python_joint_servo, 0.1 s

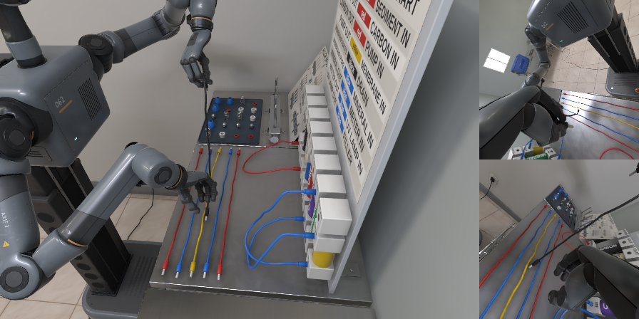R joints 12 42 -20 135 51 -83 -31, 476 -148 148, 28 -17 -95, 25 96 -11, 28, tips 17 25 123, 26 69 124, 6 69 124, -15 70 121. L joints 63 74 -26 121 124 -86 -62, 460 126 383, 35 -7 -94, 53 84 13, 4, tips 15 -37 123, 24 -57 125, 6 -59 125, -13 -50 120. Torso joints 768. Base. Camera 664 -667 791, -10 74 -67, 99 11 -3
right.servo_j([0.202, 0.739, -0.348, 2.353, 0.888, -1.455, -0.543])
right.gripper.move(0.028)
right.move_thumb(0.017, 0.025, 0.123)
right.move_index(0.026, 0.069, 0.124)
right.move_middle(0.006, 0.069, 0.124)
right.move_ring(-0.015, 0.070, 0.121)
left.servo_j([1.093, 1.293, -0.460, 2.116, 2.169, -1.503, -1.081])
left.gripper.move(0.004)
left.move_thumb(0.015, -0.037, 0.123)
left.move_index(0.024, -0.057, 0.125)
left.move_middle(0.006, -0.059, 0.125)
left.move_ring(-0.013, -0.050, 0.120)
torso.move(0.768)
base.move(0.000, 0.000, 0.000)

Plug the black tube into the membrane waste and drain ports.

right.servo_j([0.246, 0.766, -0.392, 2.333, 1.018, -1.475, -0.777])
right.gripper.move(0.029)
right.move_thumb(0.017, 0.024, 0.123)
right.move_index(0.025, 0.069, 0.124)
right.move_middle(0.006, 0.070, 0.124)
right.move_ring(-0.015, 0.069, 0.120)
left.servo_j([1.085, 1.301, -0.453, 2.124, 2.169, -1.495, -1.086])
left.gripper.move(0.000)
left.move_thumb(0.019, -0.056, 0.116)
left.move_index(0.023, -0.044, 0.120)
left.move_middle(0.006, -0.052, 0.122)
left.move_ring(-0.013, -0.050, 0.119)
torso.move(0.769)
